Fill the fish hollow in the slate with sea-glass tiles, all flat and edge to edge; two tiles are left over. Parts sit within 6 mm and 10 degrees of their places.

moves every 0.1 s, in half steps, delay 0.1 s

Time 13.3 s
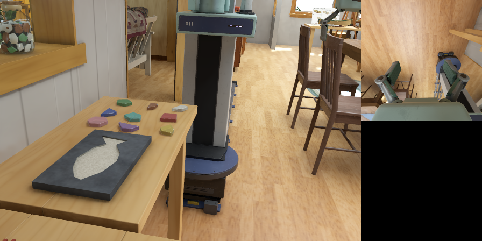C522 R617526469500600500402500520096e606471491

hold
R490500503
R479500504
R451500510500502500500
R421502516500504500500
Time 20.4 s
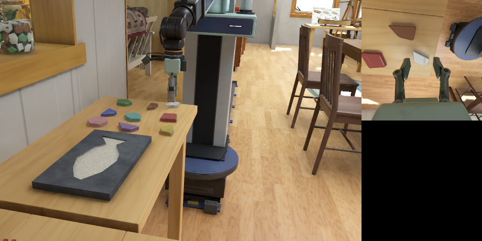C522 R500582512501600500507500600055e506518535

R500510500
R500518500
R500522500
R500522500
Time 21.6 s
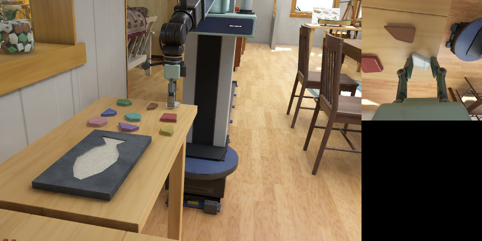C522 R500587512501600500507500600042e506522534

hold
R500500500
R500494500
R500484500
R500470500
R501462498
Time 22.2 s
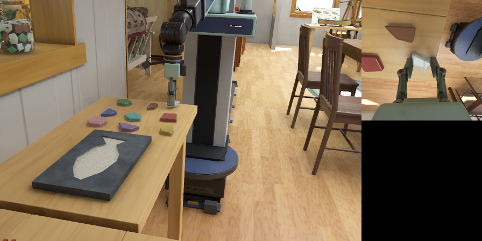C522 R500585512500600500507500600041e506521534

R498458488500492500500
R493460474500480500500
R486466449500458500500
R479474427500440500500
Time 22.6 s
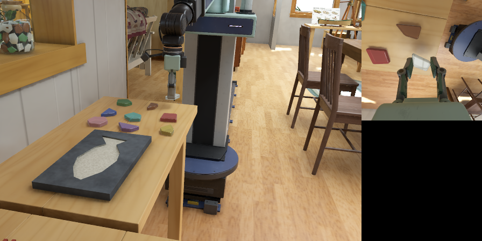C522 R499578509500600500500500600041e506515533

R475486411500426500500
R472494403499420502500
R471498400499418502500
R471500400500418500500
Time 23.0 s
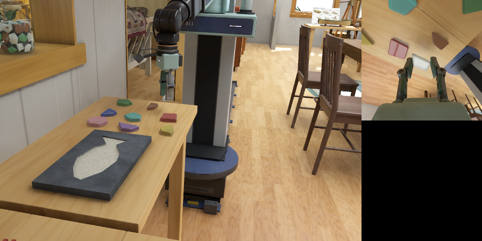C522 R494576494500600500457500590041e502513519

R471500400500418500500
R472500398500416500500
R473500399500416500500
R473500399500416500500
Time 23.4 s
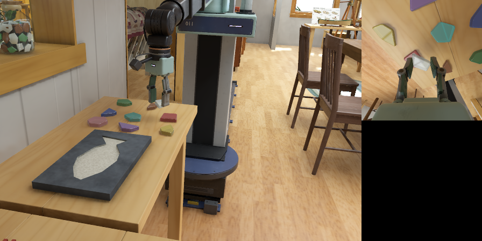C522 R489576476500600500419500559041e497514502

R473500401498418499500
R471500400498418499500
R471500400497416501500
R472500398499416502500
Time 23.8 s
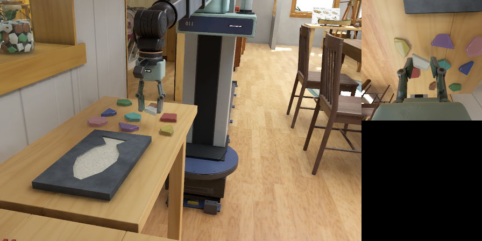C522 R484576459500600500401500513041e492514484

R473500399499416502500
R473500399500416500500
R471500400500416500500
R471500400500416500500
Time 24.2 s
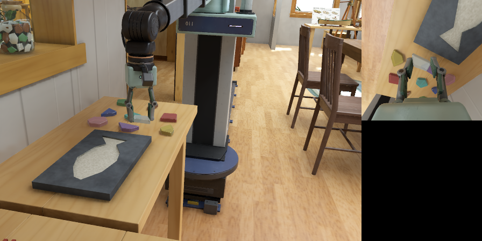C522 R480576441500600500407500462041e487515467

R471500400500418500500
R473500401500418500500
R473500399500416500500
R473500399498416499500
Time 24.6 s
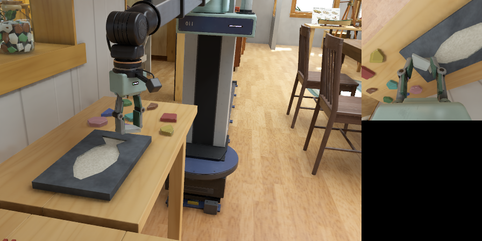C522 R474576424500600500437500423041e482515449

R472502398498416499500
R471504400498418499500
R474506408499424502500
R478510420499432502500
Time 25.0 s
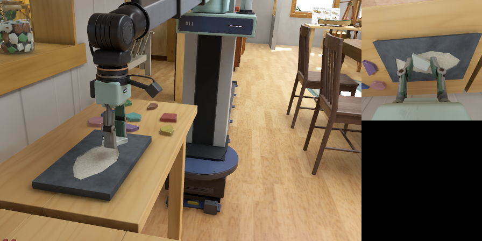C522 R469576406500600500482500402041e477516432

R483512439499450502500
R488514461500466500500
R493510480500482500500
hold
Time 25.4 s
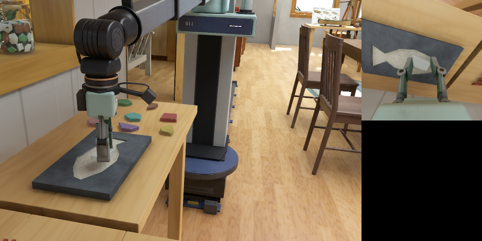C522 R467579396500600500511500401041e474518420

R501500498
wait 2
R499506497
R500512496
R500516496
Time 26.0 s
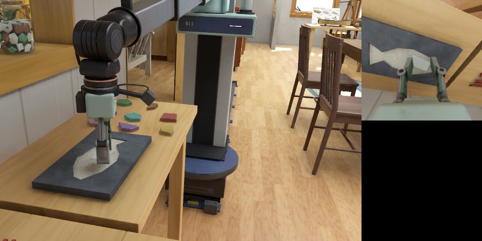C522 R466579395500600500513500401041e474518419

R501518498
R500516500
R500516500
R500512500
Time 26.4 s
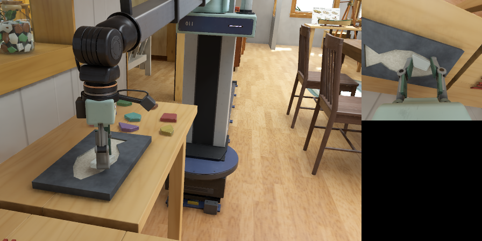C522 R466582395500600500513500401041e474522418

hold
hold
hold
R500500500500498500510
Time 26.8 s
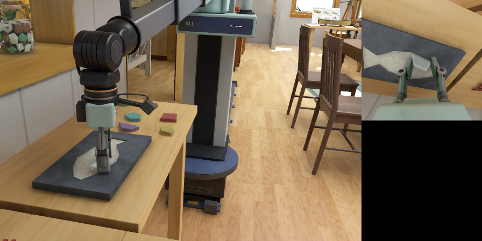C522 R466583395500600500513500401041e474522418

R500500500500498500509
hold
hold
hold
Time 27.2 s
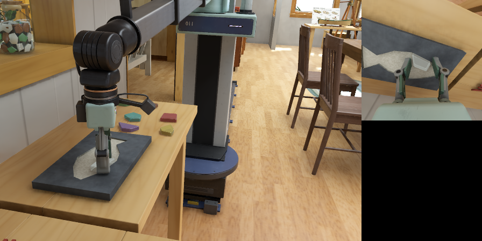C522 R466583395500600500514500401051e474522418

R500492500
R499482502
R500468515500498500500
R502462533500494500500
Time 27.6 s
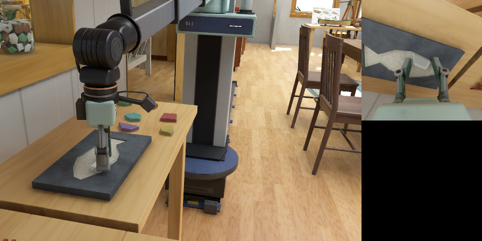C522 R466581395500600500514500401051e474520419

R502464565500486500500
R504472594500478500500
R505482616500474500500
R507492623500472500518
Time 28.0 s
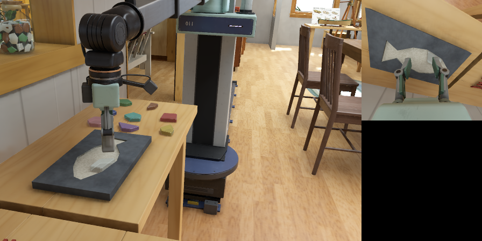C522 R467576407500600500523500403051e474516428

R507498628500472500500
R505500627501472498500
R507500630501472498500
R505500627500470500500
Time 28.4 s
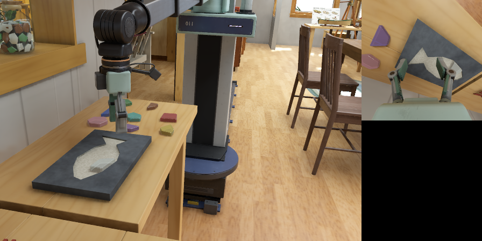C522 R468575429500600500539500408069e476515450

R507502628502470501500
R507502628502472501500
R507504630502472501500
R505510627500472500500
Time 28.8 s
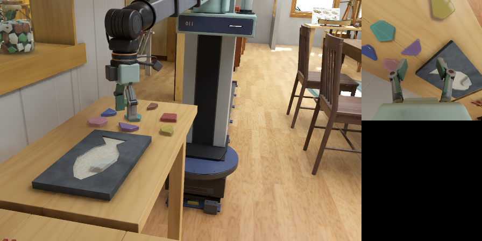C522 R469576451500600500555500416069e478514472

R505520618500474500500
R504530603500476500500
R504536577500482500500
R503534553500488500500
